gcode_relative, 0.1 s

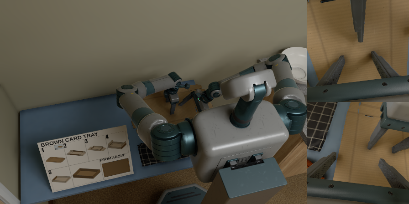R 505 -31 35, 4 57 -82, 100 0 5, 128. L 589 33 15, 0 0 -100, -100 -1 0, 80. Base. Camera -386 438 1550, 55 -17 -82, -24 -97 4

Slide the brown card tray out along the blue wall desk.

T1 G91 G1 X0.4 Y0.3 Z-2.2 A0.0 B0.0 C0.0 S128.0
T2 G91 G1 X0.0 Y0.0 Z0.0 A0.0 B0.0 C0.0 S80.4
